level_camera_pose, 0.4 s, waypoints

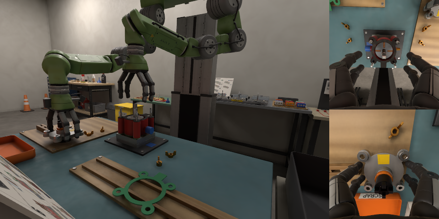R -374 223 593, 0 100 0, 83 0 -55, 96, tips 19 -56 146, 18 56 146, -18 56 147, -18 -56 147. L -107 79 617, 0 100 0, -83 0 55, 101, tips 19 59 146, 18 -58 147, -18 -58 147, -18 58 147. Base. Camera 263, 1 20 98, 100 -3 0
R406556398500600500583500445096t500500500i500500500m500500500r500500500 L473520404500600500417500555101t500500500i500500500m500500500r500500500 B500500500

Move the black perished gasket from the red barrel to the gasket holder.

R407556398500600500583500445097t500499500i500501500m500501500 L474538405500600500417500555101
